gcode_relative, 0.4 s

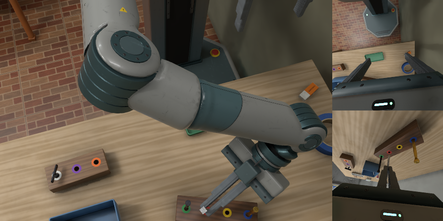R 677 -179 918, 24 -66 -71, 94 34 0, 6. L 358 53 1083, 0 0 -100, 0 100 0, 128. Camera 764 -302 1671, -40 12 -91, 29 96 0

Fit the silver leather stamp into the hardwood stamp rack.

T1 G91 G1 X-0.7 Y0.5 Z-14.9 A-0.4 B0.2 C0.0 S0.0
